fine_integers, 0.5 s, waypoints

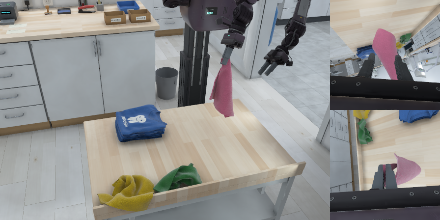R 498 -117 1155, 32 -45 -83, -93 0 -36, 3. L 421 150 1030, 32 -77 -56, 92 11 37, 40. Base. Camera 1561 -694 1713, -79 24 -56, 28 96 2
49812,-11664,115456,19817,-21739,8853,283,42061,14986,103028,16059,14879,-4082,4018,0,0,0

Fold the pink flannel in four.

50547,-13322,115654,17421,-20242,8962,0,42084,15022,103034,16059,14874,-4081,4018,6,15,3
